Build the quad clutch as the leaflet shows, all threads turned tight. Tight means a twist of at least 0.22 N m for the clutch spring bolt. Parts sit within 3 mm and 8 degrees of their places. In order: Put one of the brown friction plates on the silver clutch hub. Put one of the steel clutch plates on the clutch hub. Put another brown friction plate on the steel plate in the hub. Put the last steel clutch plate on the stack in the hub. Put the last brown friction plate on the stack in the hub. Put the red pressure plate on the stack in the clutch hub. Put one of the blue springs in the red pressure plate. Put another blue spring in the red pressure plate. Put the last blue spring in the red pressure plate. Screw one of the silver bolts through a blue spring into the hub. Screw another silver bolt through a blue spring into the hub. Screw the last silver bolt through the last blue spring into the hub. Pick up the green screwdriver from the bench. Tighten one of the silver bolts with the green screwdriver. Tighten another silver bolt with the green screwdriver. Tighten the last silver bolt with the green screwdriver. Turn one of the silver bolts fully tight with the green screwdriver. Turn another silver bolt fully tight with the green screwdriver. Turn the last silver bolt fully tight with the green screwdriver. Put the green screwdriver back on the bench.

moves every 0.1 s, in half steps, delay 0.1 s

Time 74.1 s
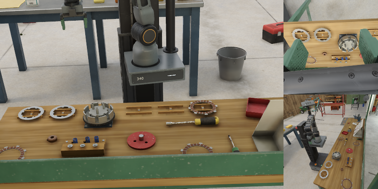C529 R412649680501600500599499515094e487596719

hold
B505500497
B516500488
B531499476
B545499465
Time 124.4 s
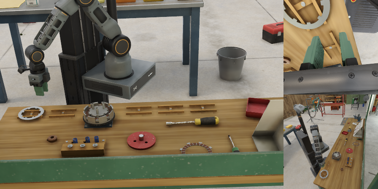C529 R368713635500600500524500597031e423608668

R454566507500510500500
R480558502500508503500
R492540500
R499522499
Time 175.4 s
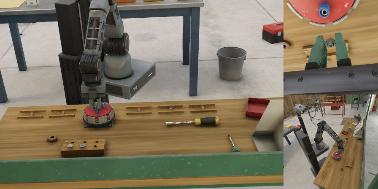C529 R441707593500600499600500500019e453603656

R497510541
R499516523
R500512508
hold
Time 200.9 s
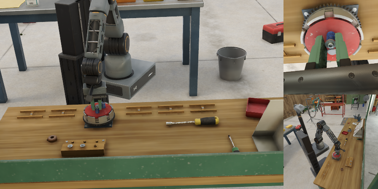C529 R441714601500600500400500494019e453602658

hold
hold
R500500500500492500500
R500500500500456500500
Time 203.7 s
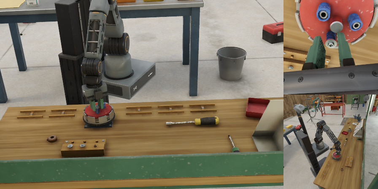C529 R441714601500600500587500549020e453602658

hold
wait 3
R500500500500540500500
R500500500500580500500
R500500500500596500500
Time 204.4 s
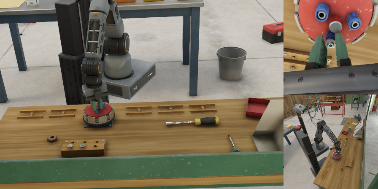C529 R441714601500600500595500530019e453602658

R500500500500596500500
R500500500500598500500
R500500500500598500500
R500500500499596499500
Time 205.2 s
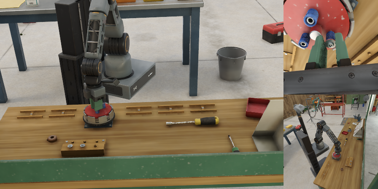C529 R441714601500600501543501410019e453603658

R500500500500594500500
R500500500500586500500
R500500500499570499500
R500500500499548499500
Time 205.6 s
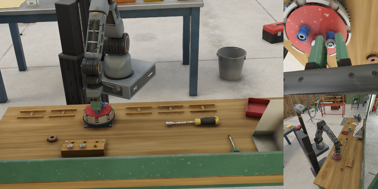C529 R441714601500600501480501402019e453603658

R500500500500532500500
R500500500500524500500
R500500500500522500500
R500500500500522500500
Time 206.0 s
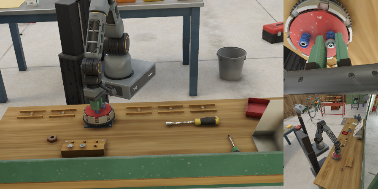C529 R441714601501600500457500410019e453603658

R500500500500522500500
R500500500500522500500
R500500500500522500500
R500500500500522500500
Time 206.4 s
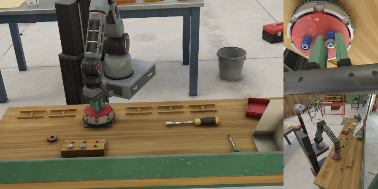C529 R441714601500600500444500417019e453603658

R500500500500522500500
R500500500500522500500
R500500500500526500500
R501500499500540500500
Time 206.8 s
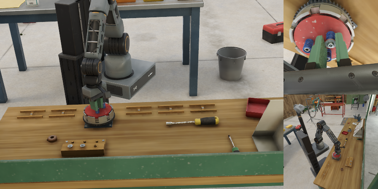C529 R441714601500600500431500428019e453603658

R501500499500556500500
R500500500501564499500
R500500500500562497500
R500500500499548499500
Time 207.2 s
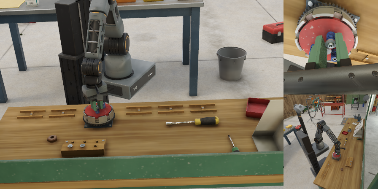C529 R441714601501600500408501460019e452603658

R500500500499532501500
R500500500500524500500
R500500500500522500500
R500500500500522500500
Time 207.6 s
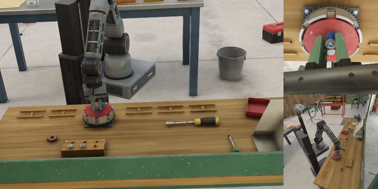C529 R441714601501600499401501483019e453602658

R500500500500520500500
R500500500500514500500
hold
hold
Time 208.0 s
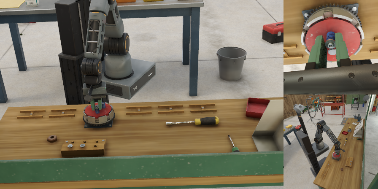C529 R441714601501600499400501495019e453602658

R500500500500500500510
R500500500500500500508
hold
hold
hold
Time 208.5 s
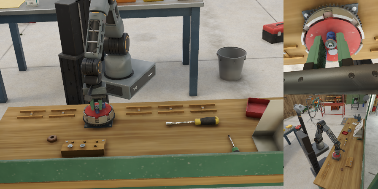C529 R441714601501600499400501495027e453602658

hold
R500498500
R499486499500496500500
R499474496500490500506
R498480489500478500500
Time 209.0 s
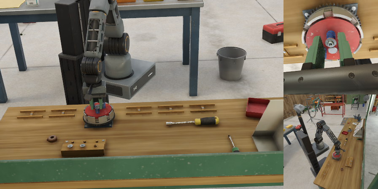C529 R441711600501600499400501491027e453602660

R497492479500466500500
R494500470501454501500
R493500466501444501500
R493500466500440500500
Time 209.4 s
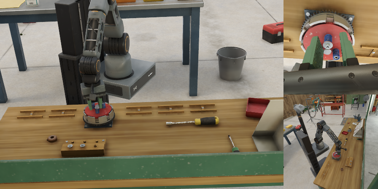C529 R440710595500600500408500460033e452603656

R494500464499438501500
R493500463499438501500
R493500463500438500500
R492500464500438500500
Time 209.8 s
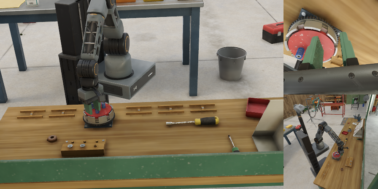C529 R438710587500600500436500423033e451606651

R492500464499438501500
R494500464499438501500
R494500464500438500500
R493500463501438501500
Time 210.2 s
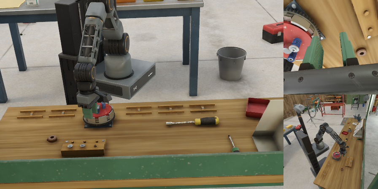C529 R437710580500600500471500404033e450609647

R492500464499438501500
R493500466499438501500
R492498464500438500500
R493500463500438500500
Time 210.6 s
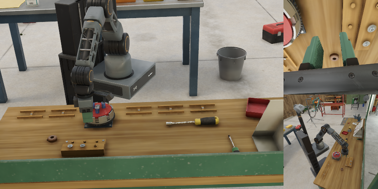C529 R435710571500600500523500403033e449614641

R493500463500438500500
R494500464499438501500
R494500464499438501500
R493500463501438501500
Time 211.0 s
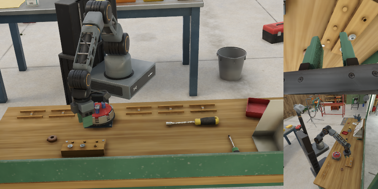C529 R434710563500600499564499423033e448618636

R492500464501438501500
R492500464500438500500
R493500466499438501500
R494500464499440501500
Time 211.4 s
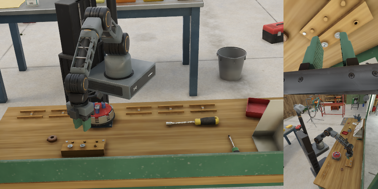C529 R432710556500600500592500460033e447624631

R496506466500442500500
R494526473500450500500
R495544480500462500500
R498544489500478500500
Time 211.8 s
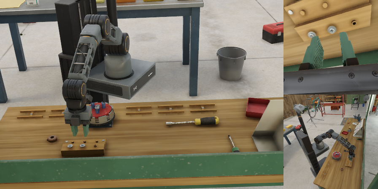C529 R431715550500600500600500495033e446631626

R499534496499490501500
R500520500499496501500
hold
hold
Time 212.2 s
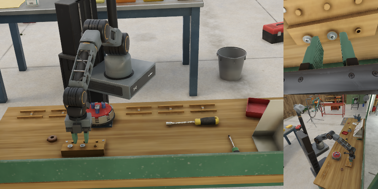C529 R431720549500600500600500500033e446633624

hold
R501512499
R503526497
R503530497
R501524499
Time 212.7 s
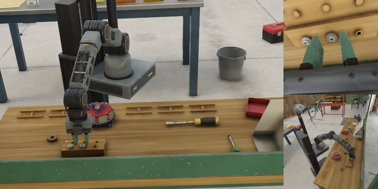C529 R431724549500600500600500500033e446635623

R500512500
hold
hold
R500500500501500499467
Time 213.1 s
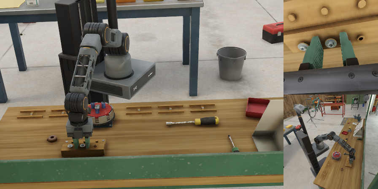C529 R431726549500600499600500500033e446636623

hold
hold
hold
hold
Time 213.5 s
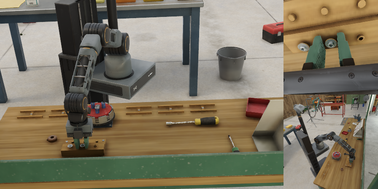C529 R431726549500600500600500500020e446637622

hold
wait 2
R501484501
R500464503
R502440511
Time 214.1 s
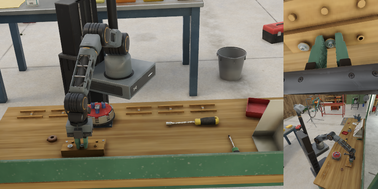C529 R431724549500600500600500500019e446635623

R505428523
R514428547
R520442572500500500500
R525464592
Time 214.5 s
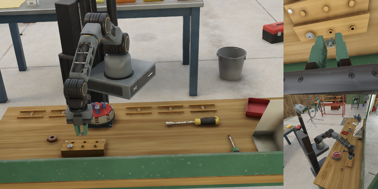C529 R433710556500600500600500500019e448621633

R526486599
R527498603
R525500604
R524500603
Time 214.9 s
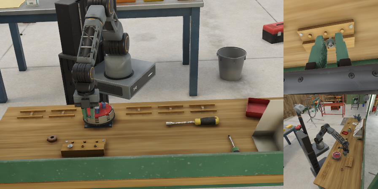C529 R438707577500600499600500500019e452608649

R526500602
R527502600
R524502594
R519500580
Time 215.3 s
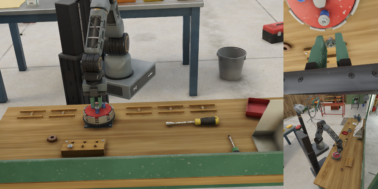C529 R443706596500600499600500500019e454601660

R516502564
R511510541
R506516521
R502512509
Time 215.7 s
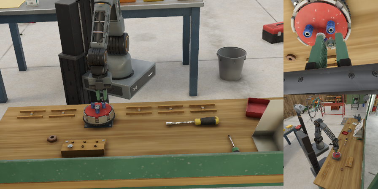C529 R447708611500600500600500500019e456598670

hold
hold
hold
R500502500
R500508500
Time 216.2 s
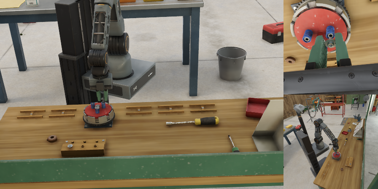C529 R447709611500600500600500500019e456598670

R500512500
R500512500
R500510500
R500510500
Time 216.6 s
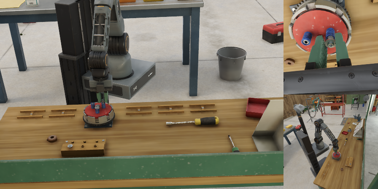C529 R447711611500600500600500500019e456599668

R500510500
R500510500
R500510500
R500500500
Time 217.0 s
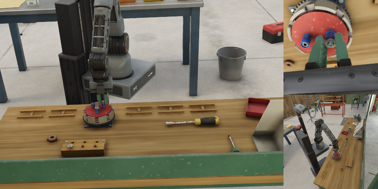C529 R447713611500600500600500500019e456599667

hold
hold
hold
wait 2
R500500500501542499500
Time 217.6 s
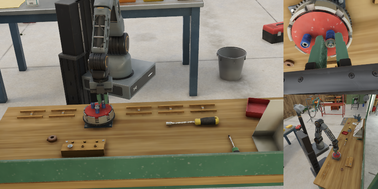C529 R447713611500600500600500500019e456599667

R500500500501584499500
R500500500500600497500
R500500500499602499500
R500500500499602499500
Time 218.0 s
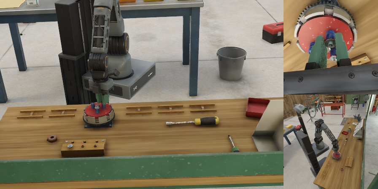C529 R447713611501600500583499445019e455599667

R500500500499602499500
R500500500500604497500
R500500500500602497500
R500500500500604500500
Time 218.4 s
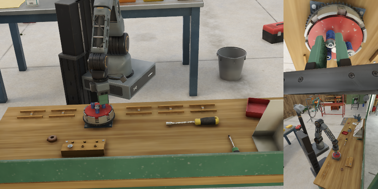C529 R447713611501600500513499401019e455599667

R500500500500602500500
R500500500500602500500
R500500500501602499500
R500500500500602497500
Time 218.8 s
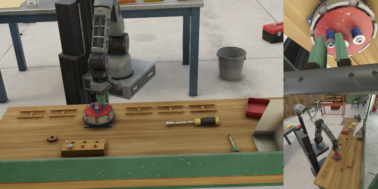C529 R447713611500600500441500419019e456599667

R500500500499602499500
R500500500501602499500
R500500500501596499510
R500500500500562500507
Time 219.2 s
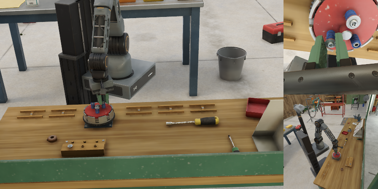C529 R447713611500600500402500479019e456599667

R500500500500524500500
hold
hold
hold
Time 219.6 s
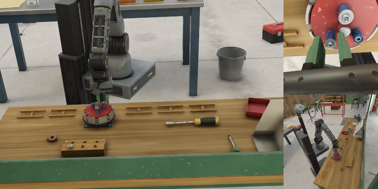C529 R447713611500600500401500490026e456599667

R500500500500492500500
R500500500500454500500
R500500500500414500500
R500500500499394501500
